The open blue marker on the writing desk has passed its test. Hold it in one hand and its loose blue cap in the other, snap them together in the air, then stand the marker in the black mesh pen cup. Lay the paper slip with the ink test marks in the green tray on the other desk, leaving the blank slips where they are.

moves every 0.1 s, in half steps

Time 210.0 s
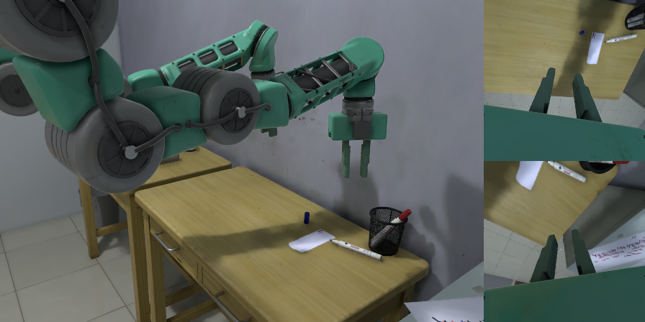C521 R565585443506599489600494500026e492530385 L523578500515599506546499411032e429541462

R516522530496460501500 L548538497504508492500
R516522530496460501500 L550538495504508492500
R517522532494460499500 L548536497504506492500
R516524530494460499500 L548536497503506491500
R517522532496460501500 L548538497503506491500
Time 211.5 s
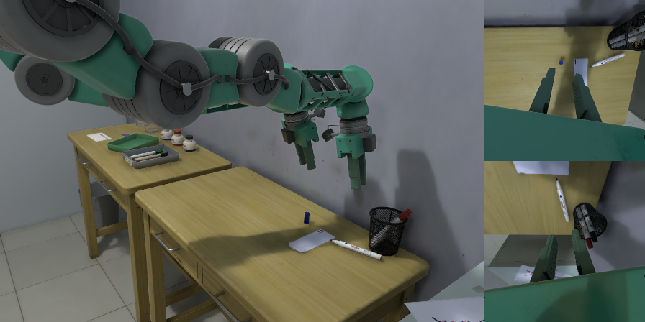C521 R576600463517598487560500580026e502520403 L551599498529595510533500406032e442540462

R501502502 L503498501502500499500
hold
hold
hold
R501498502
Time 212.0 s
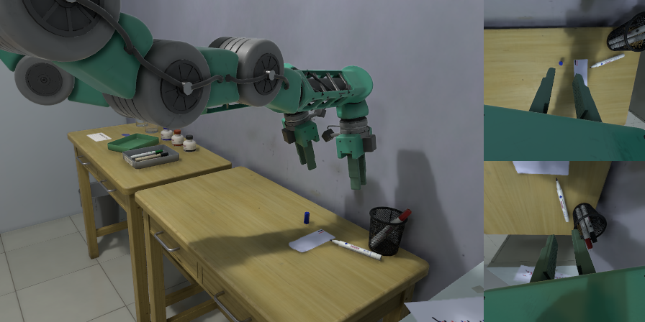C521 R576600464517598487560500580026e502520403 L551599498530595511533500406032e442541462

R500500500 L500502500
R500508500e499510498 L500508500e500508500
R500520500e499522498 L500520500e500520500
R500536500e499536498 L498534501e498536501
R500546500e499544498 L498548501e498546501
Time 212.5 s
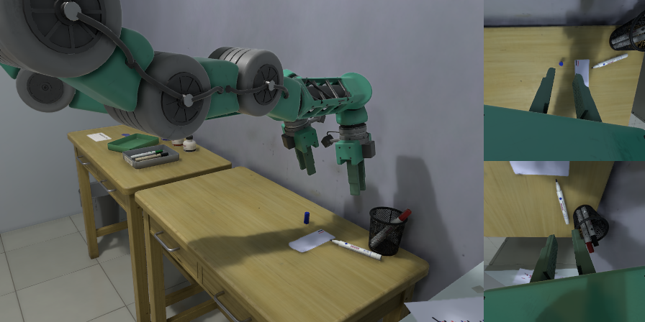C521 R576605464517598487560500580026e502524403 L551604498530595511533500406032e442544462

R500556500e500552500 L500558500e500552500
R500558500e500552500 L500558500e500550500
R500550500e499548498 L502550499e500548500
R500546500e499546498 L500548500e500546500
R500544500e499544498 L500544500e500544500
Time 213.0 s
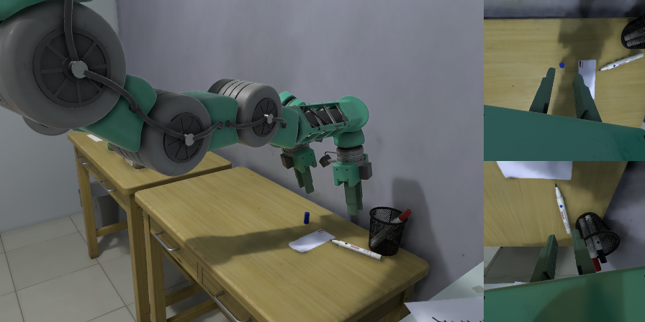C521 R576617464517598487560500580026e502537403 L551617498530595511533500406032e442557462

R500546500e500544500 L500544500e498544501
R501542502e500544500 L500544500e500546500
R500544500e499546498 L500544500e500546500
R500546500e499546498 L500544500e500546500
R500544500e499546498 L500542500e500546500
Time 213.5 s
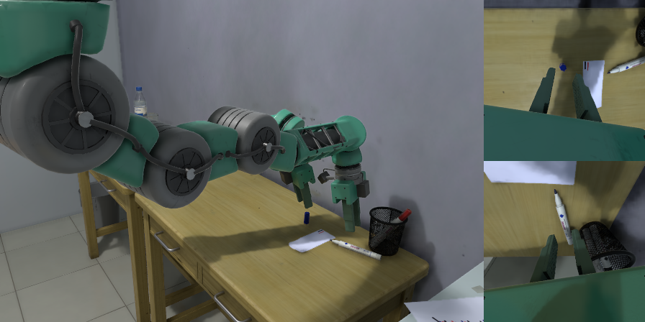C521 R576630464517598487560500580026e502548403 L551629498530595511533500406032e442568462

R500534500e499542498 L500534500e500544500
R500518500e498526497 L500518500e500528500
hold
hold
hold
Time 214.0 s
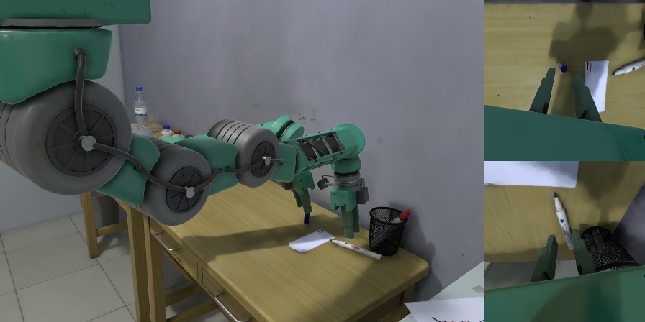C521 R576633464517598487560500580026e502554403 L551633498530595511533500406032e442574462

hold
R500500500
R501502502 L500502500
R501510502 L504510502499502498500
R501520502e497514499 L506520506499504498500
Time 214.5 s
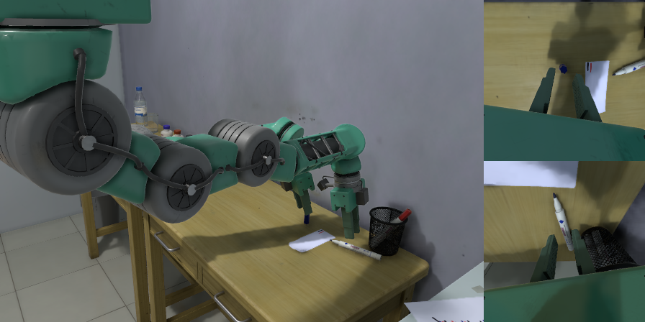C521 R576634464517598487560500580026e503554403 L551633498530595510533500406032e442574462

R499532503499498498500e498524501 L509528506501504497500e506498506
R499536503 L511532505
R501532504 L512530504501502497500
R502530503502500499473 L511532505500502500468
R501526502 L509526503
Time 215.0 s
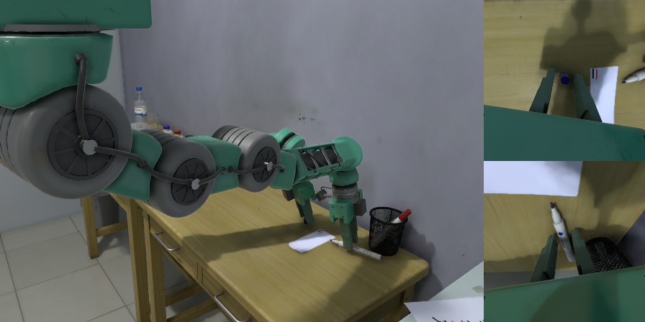C521 R576642464518598487559500581026e503557404 L554642499531594510530500405032e444573464

R499520498 L507518503
R500510500e500508500 L503512501e504496502
Re500508500
hold
hold
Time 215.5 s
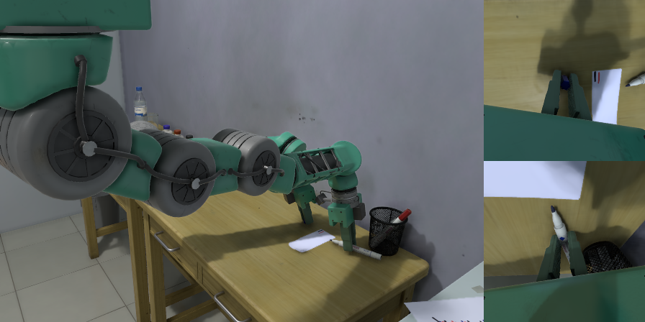C521 R576644464518598487559500581014e503559404 L554644499531594510530500405014e445572464

hold
hold
hold
R496486498 L497492499
R491470497500502500500 L496480498
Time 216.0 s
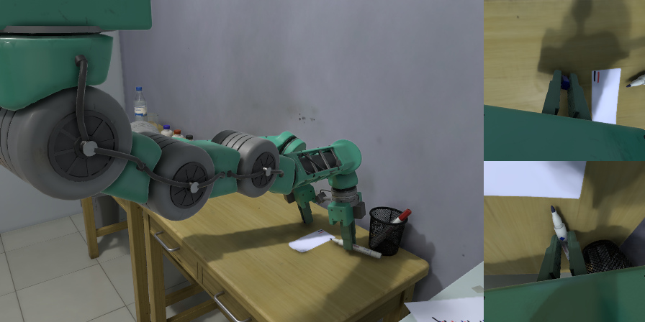C521 R576642464518598488559499581013e503559404 L554643499531594510530500405013e445573464

R476454500506510501500e474536476 L491468497498500501500
R462450504512518504500 L487460494496500501500e487506499
R452462511518524505500 L478450493488498503500
R450478515521530505500 L471450493481496508500
R447486518523532506500 L471444496477496508500
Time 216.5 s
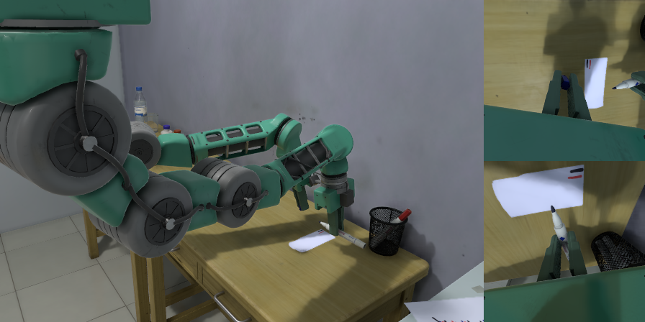C521 R565633466514599498574491567013e495570397 L549631498528596502532492406013e442573465

R451486521524532508500 L471454496474496508500
R451486521524534508500 L471456493472496509500
R452486518524534508500 L469460494472496512500
R450486519523532506500 L472456495472496509500
R451486521523532506500 L471454496472494509500
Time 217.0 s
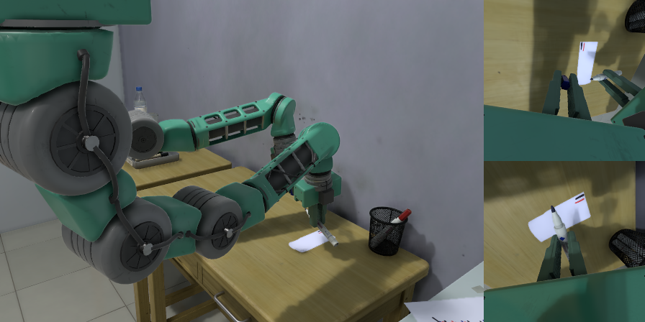C521 R552629471510598516590484540013e487580390 L542620496522595479537472411013e442567470

R451484521523532506500 L469458494473494511500
R453484520524532508500 L471456496472496509500
R455484518524532508500 L472454495472496509500
R455484518523532506500 L471456496472496509500
R453484520523532506500 L473458496475496509500
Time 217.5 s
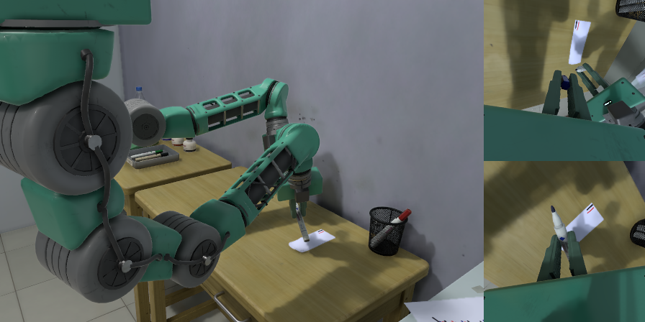C521 R541625476512594533598484509013e479588383 L534609495515589458544456422013e442561476

R453484520523532506500 L476464497477496508500
R455484518524532508500 L481466496480498506500
R456482517523532506500 L483476497484498506500
R458484516523532506500 L489482498491498504500
R462482518521528505500 L493490497495498503500
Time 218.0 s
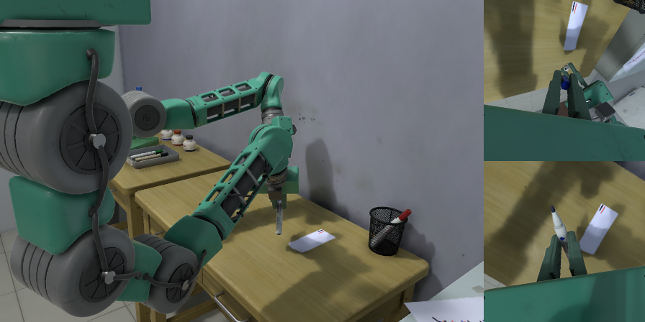C521 R529621481519586547597490478013e470595376 L530602495512584447548448429013e442557479

R471478522516522506500
R486472526511514502500 L500498500498500501500
R497472528506508501500 L501500502
R503476522503504501500
R503486512
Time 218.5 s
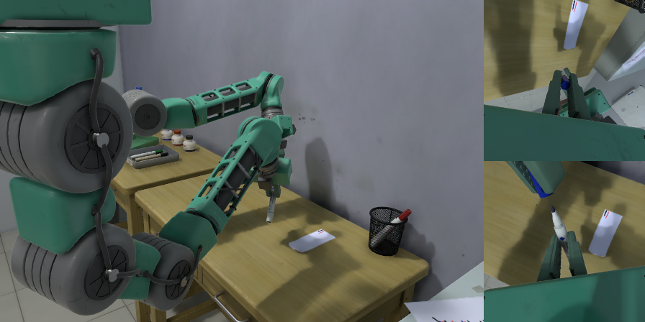C521 R527615487522583551595494469013e469595377 L530602495512583446548447430013e442557480

hold
hold
hold
hold
R502492506
R503484515
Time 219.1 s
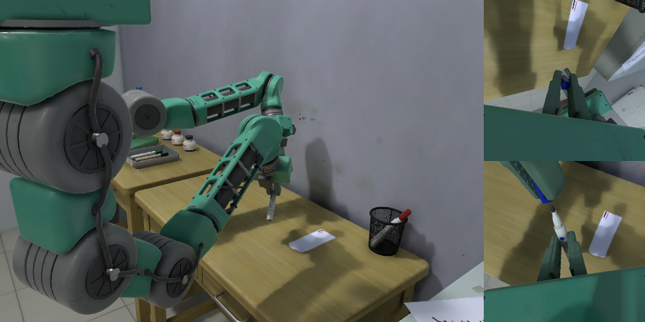C521 R527614488522583551595494469013e469594378 L530602494512583446548447430013e442557480

R504478521
R504478521
R505478518
R505480518
R506480516
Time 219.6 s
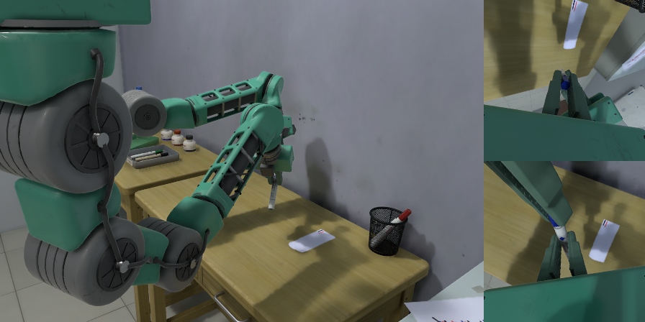C521 R528608493522583551595494469013e472591383 L530602494512583446548447430013e442557480

R504484514
R504484514
R506482516
R506480516
R507478517
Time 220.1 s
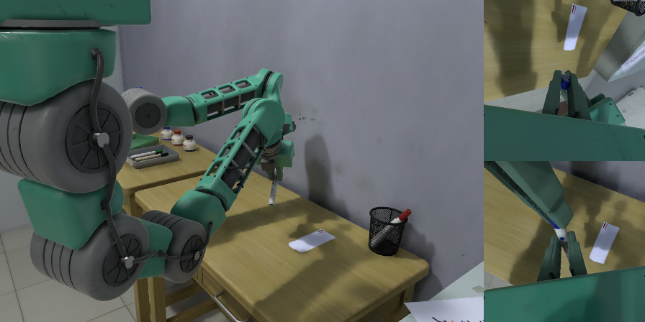C521 R528607495521584550595495469013e473589386 L530600496513584447548448429013e442556480

hold
R506482513
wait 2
R507478514
R509474521
R511470524
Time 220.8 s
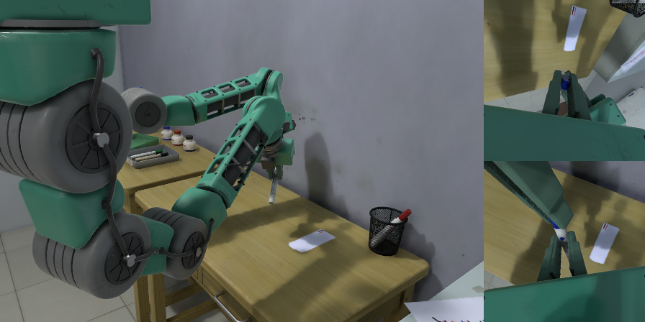C521 R529606496521584550595495469013e474588387 L531599497513584448548448429013e442555481

R511470524
R512472521
hold
L494524470495502503500
hold
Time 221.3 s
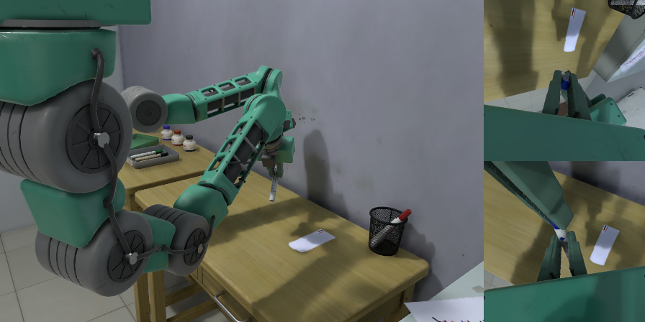C521 R529605497521584550595495469013e474587388 L531598498514584448548448429013e442555481

hold
R509482511
R508488504
R506494501
R503498498
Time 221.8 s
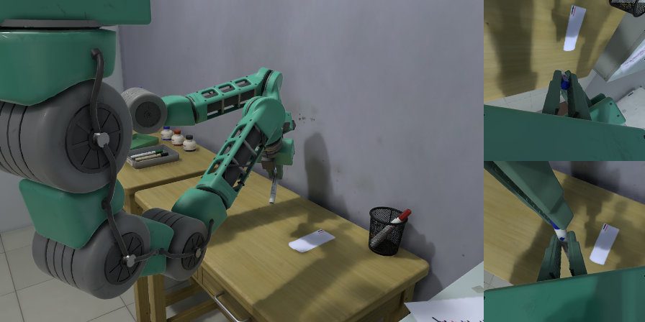C521 R529606495521584551595495469013e473588386 L530600497513584447548448430013e442555481

R504502495
R503504493
R502506492
R502508492
hold
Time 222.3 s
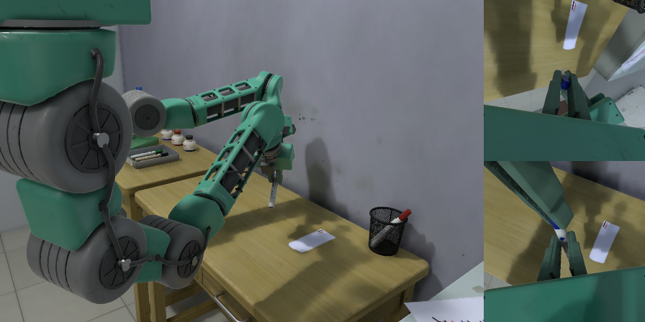C521 R528608493522583551595494469013e472590384 L530601494512583446548447430013e442557480

hold
hold
R503500501500500500531
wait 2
R502496499
R497488492
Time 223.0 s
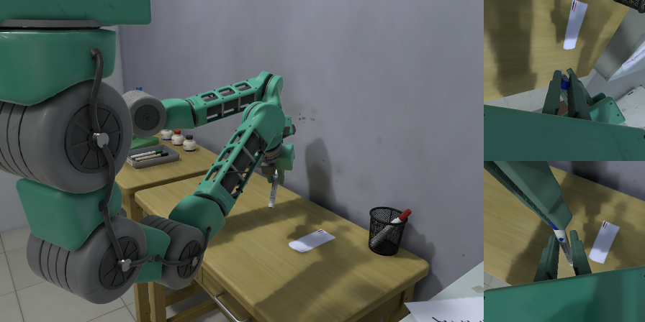C521 R529608493522583551595495469024e472590384 L530602494512583446548447430013e442557480

R492476481
R488464465496496498500
R485456450493492497500
R487466441486482497500
R491488436481474496500 L501500502
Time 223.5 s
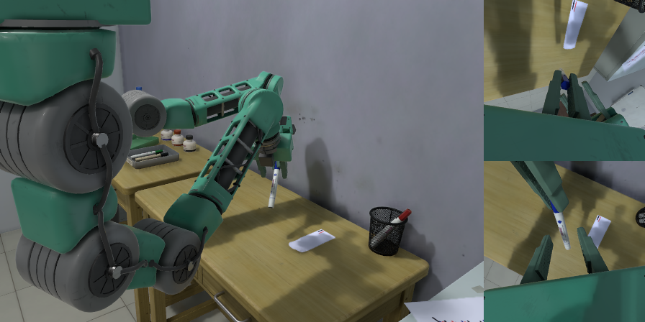C521 R526599484520585549596491475045e471590380 L530602494512583446548447430013e442557480

R494500434478470496500 L504496507506502498500
R494502434477468494500 L507492514509506496500
R494504434475468495500 L513484523517510493500
R496506433475468495500 L518480534525512491500
R496504433475468495500 L523476542531514489500
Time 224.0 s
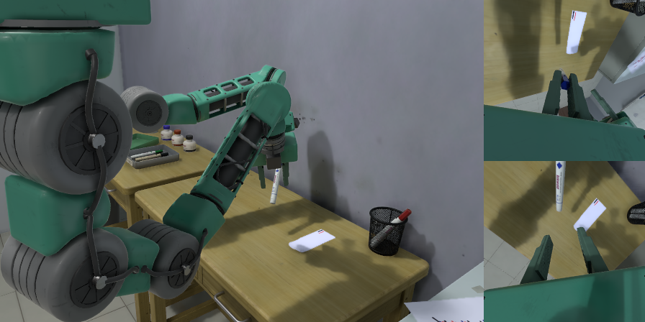C521 R524600467513592536599485504045e471588376 L532599499513588455541454422013e443554480

R495502436477468494500e499492491 L526474545534514487500e508476494
R497502445479474495500 L526472545534516487500
R497504452482478495500 L526470550536516485500
R498504465486484497500 L526470550536516485500
R500502478490490499500 L527470547534516487500
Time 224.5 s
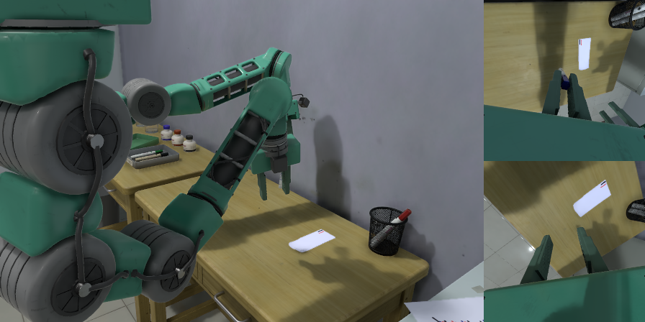C521 R523600454510597523594483528045e470587372 L539592511519596480525476406013e445549478

R501500490 L528468549534516487500
Re493484490 L530468548534516487500
R500500500500500500500 L523472542533514488500
L521478534527512489500
L515484526519510492500
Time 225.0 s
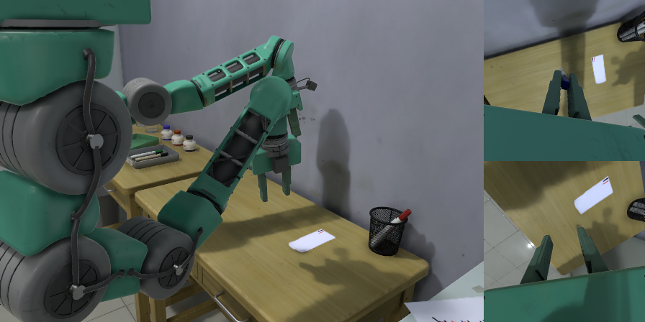C521 R523600452510597521594484530045e469585372 L545585522529596504511501401013e446549477

L511488517512506497500
R500500500 L506492508506502498500
hold
hold
hold
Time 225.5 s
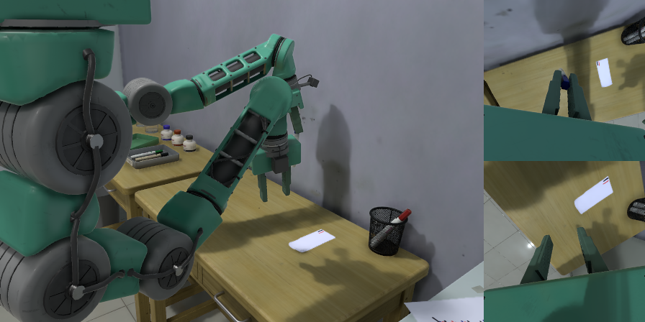C521 R523600452510597521594484530045e469585372 L547583524531595509508507401013e447549477

hold
B500500496
B500500485
B500500470
B500500455
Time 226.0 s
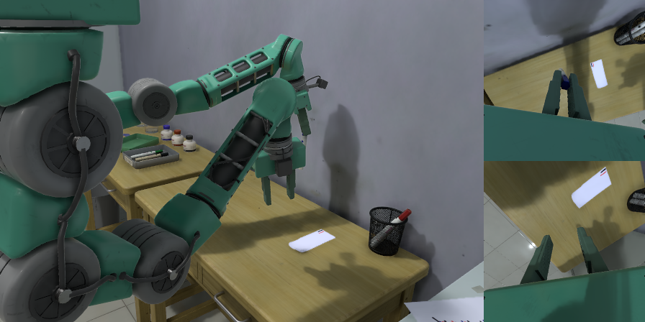C521 R526600446511597521595484525045e468585369 L554583517531595507502506400013e450549475

B500500442
B500500432
B500500428
B500499427
B500499431
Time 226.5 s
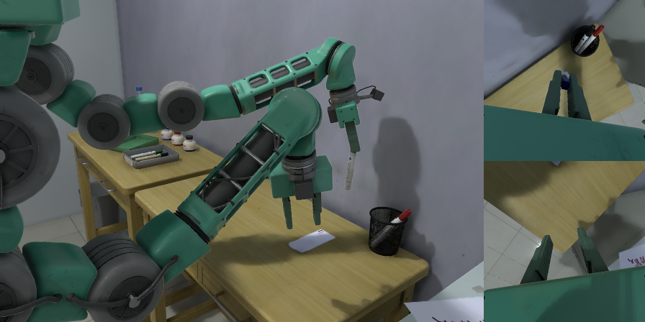C521 R536600417516597517599484500045e460585358 L580583479532595499478507403013e468549465

B500499437
B500500448
B500500462
B500500477
hold
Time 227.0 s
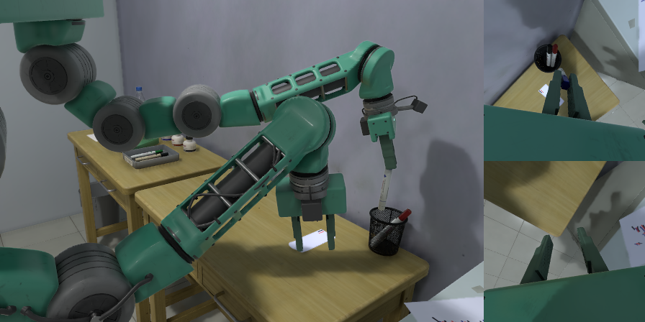C521 R537600400518597515598484486045e453585351 L590583454531595494464507407013e479549456

hold
hold
hold
hold
L513504506
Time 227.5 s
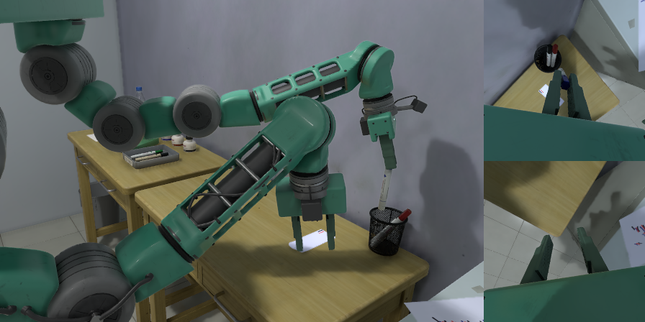C521 R537600400518597515598484486045e453585351 L590583454531595494464506407013e479549456

L527512511
L534532515
L532554515499500498500
L518574509
L505582504
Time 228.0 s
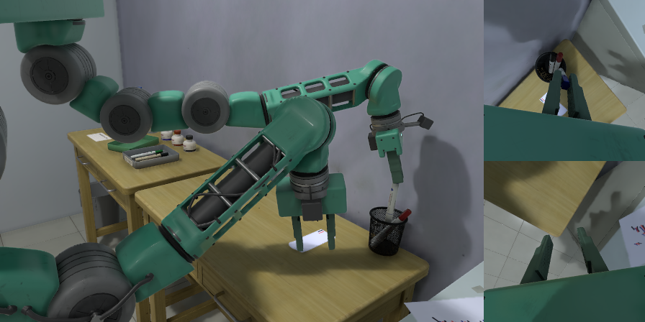C521 R537600400518597515598484486045e453585351 L597595457531595494464506407013e483547457

L499584503
L499584503
L501570504
L499554503
L501536502
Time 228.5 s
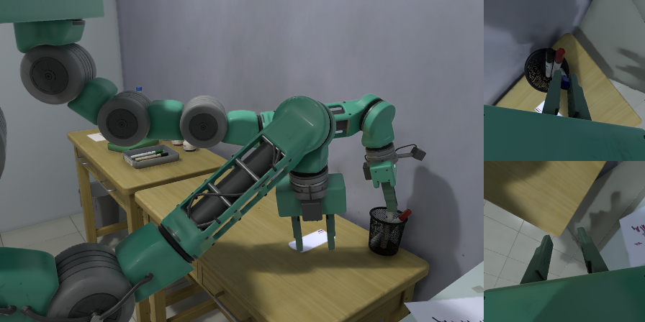C521 R537600400518597515598484486045e453585351 L597612458532595494464506407013e482555457

L501526502500500500514
L501512502
L500506500
hold
hold
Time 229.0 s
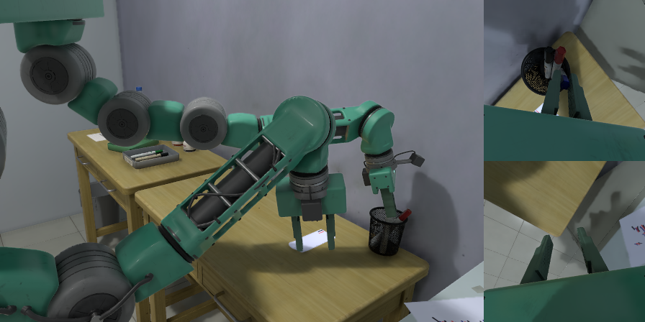C521 R537600400518597515598484486045e453585351 L597616458532595494464506407018e482556458

hold
hold
hold
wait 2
L498484501
L494468502
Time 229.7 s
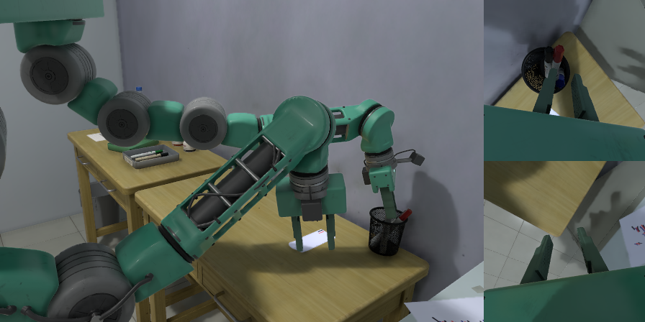C521 R537600400518597515598484486045e453585351 L596614458532595494464506407027e482556457

L483448507501504502500
L469446511503508505503
Re500502500 L448474520505518511500e479504509
L428512529507528517500
L416538537509534521500
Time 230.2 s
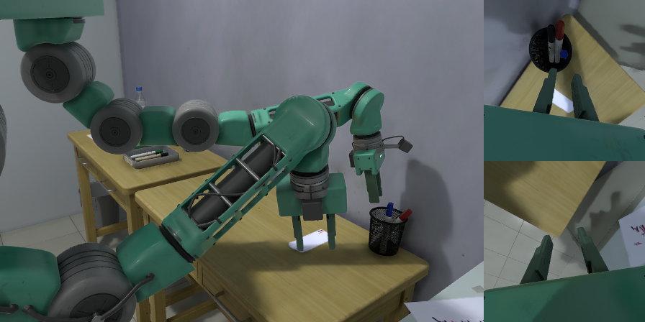C521 R538600400518597515598484486045e454585351 L585608463523597494450506414029e477558459

L416540537511534519500
L418542536511534519500
L419548537508534519500
L422564538508532519500
L427576535508528516500
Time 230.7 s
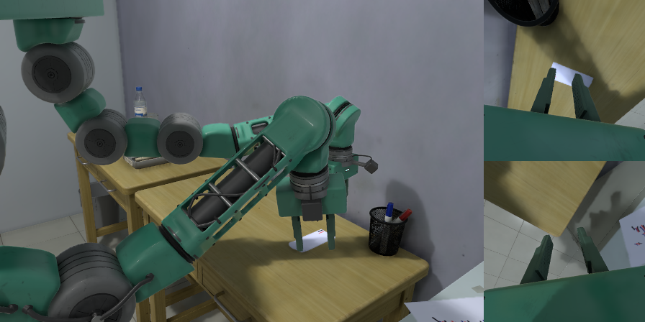C521 R537600400518597515598484486045e453585351 L564621472506600497427503432030e468567462

L440578528506520513500
L454570521504514509500
L471552514503510505500
L484534508502506503500
L492516503
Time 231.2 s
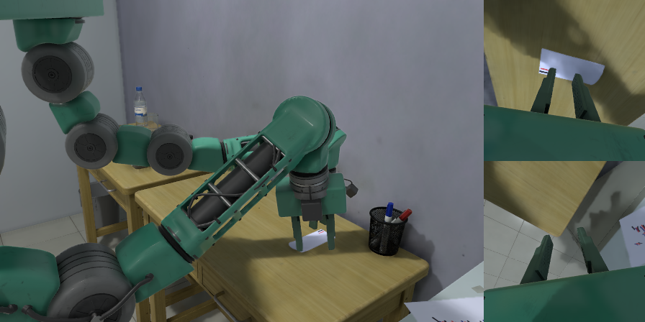C521 R537600400518597515598484486045e453585351 L555635476500600500420500440030e462574462

hold
hold
L500512500
L500526500
L498538501
L500538500
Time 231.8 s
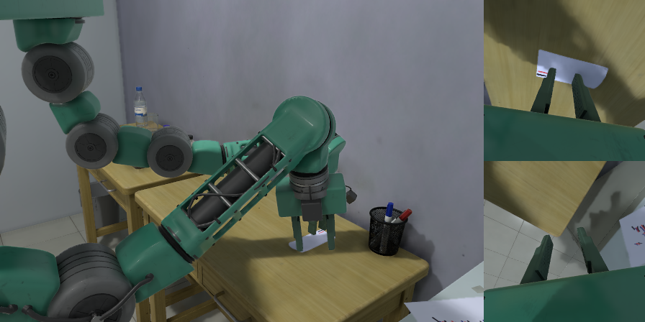C521 R537600400518597515598484486045e453585351 L555639476500600500420500440030e462575462

L500532500
L500520500
L500514500
L500512500
L500510500
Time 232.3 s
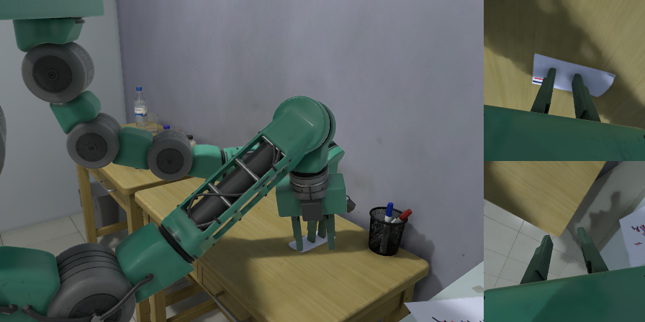C521 R537600400518597515598484486045e453585351 L555644477500600500420500440030e462577462

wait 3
L497506499500500500494
L496506501500500500490
L496506501501500502490
L496508501501500502490
L498508501500500500490
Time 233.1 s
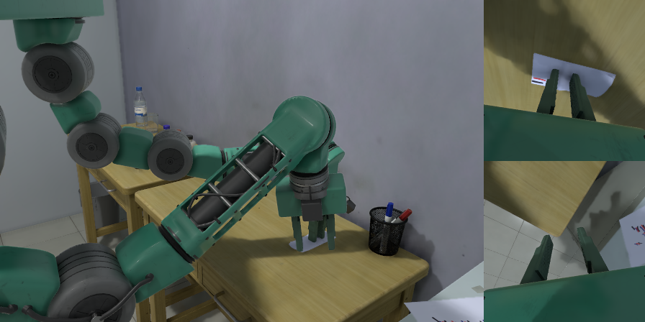C521 R537600400518597515598484486045e453585351 L555645477500600500420500440020e462577462

L500506500500500500490
L497508499500500500490
L499506498500500500493
L497506499
hold
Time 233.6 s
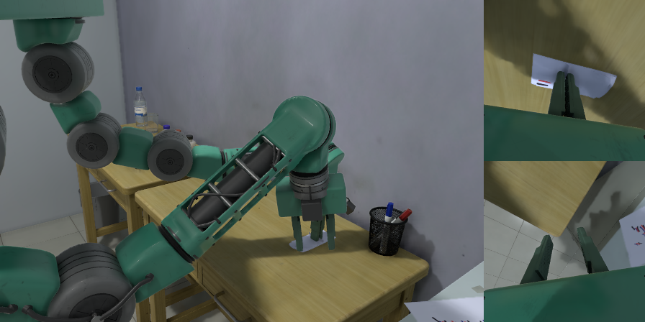C521 R537600400518597515598484486045e453585351 L555646477500600500420500440003e462577462

L500506500500500500495
hold
L497506499
L497504499
L497494499
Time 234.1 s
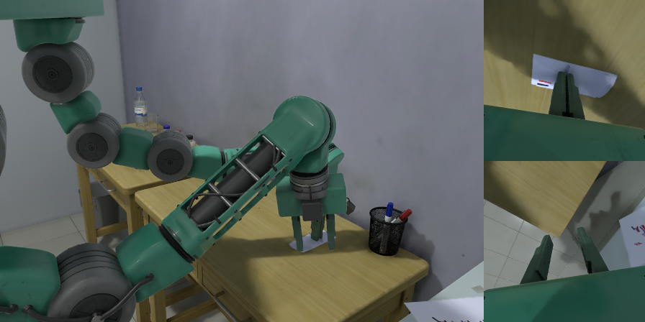C521 R538600400518597515598484486045e453585351 L555646477500600500420500440002e462577462

L497482499
L500460500
L503444501
L503432501
L502432499
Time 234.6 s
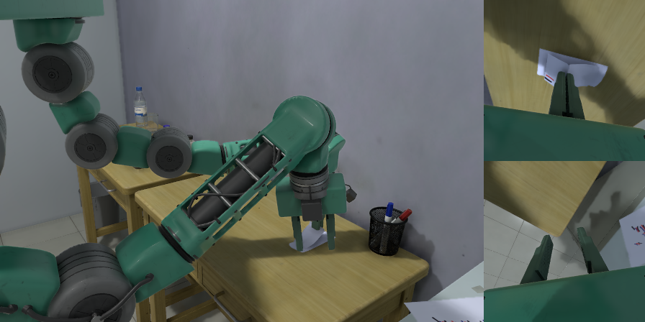C521 R537600400518597515598484486045e453585351 L555636477500600500420500440001e461575462

L499438498
L499446498
L500458500
L502472499
L500488500
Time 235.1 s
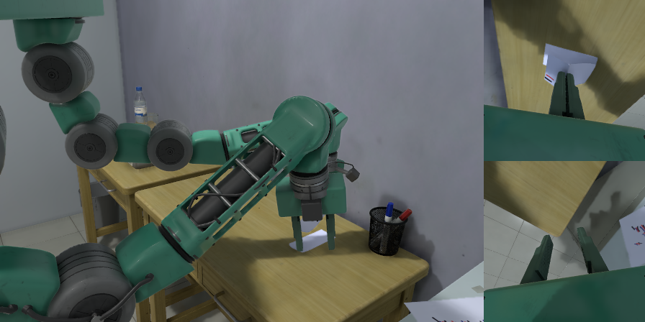C521 R537600400518597515598484486045e453585351 L555623477500600500420500440001e462571462

Le503478501
hold
hold
hold
hold
B499503502
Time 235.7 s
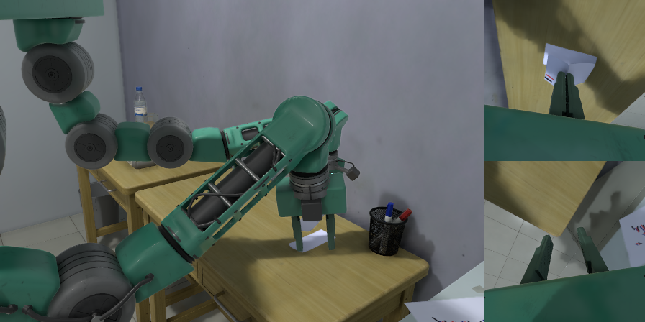C521 R537600400518597515598484486045e453585351 L555623476500600500420500440001e462569462

B496508506
B493515510
L496500505 B490521514
B487528518
B485534522
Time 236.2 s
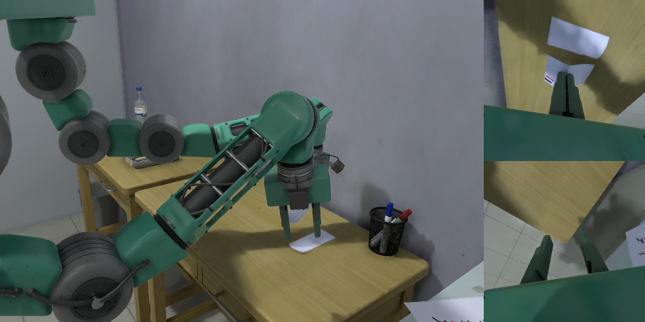C521 R532600412518597515598484490045e450585361 L547623489500600500423500437001e454569472

B483539526
B481545530
B480551533
B479557535
Le503490501 B479561538
